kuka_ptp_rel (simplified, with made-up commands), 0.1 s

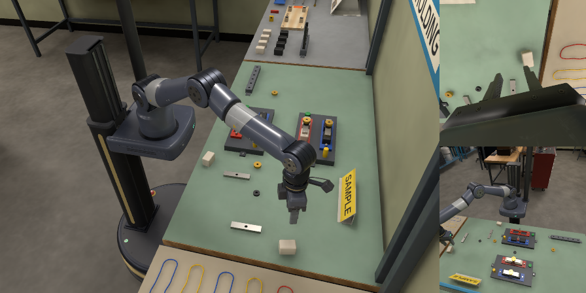R joints 30 69 27 0 83 134, 635 -330 970, 1 -1 -100, 28 -96 1, 47. Torso joints 546. Base. Camera 649 -975 1816, -24 70 -67, 96 27 -6

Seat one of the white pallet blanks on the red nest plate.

SET_base({forward -1.2, left -18.6, turn_left -0.07})
